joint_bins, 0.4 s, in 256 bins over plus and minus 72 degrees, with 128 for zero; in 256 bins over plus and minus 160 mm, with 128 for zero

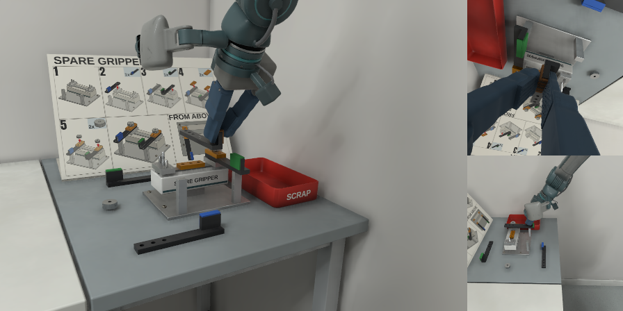R joints 46 47 93 52 32 -98, 572 -411 150, 51 7 -86, -14 99 0, 10. Torso joints 301. Base. Camera -23 -195 280, 89 -38 -26, -39 -92 3

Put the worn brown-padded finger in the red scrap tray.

135 145 94 111 144 142 0 128 128 128 128
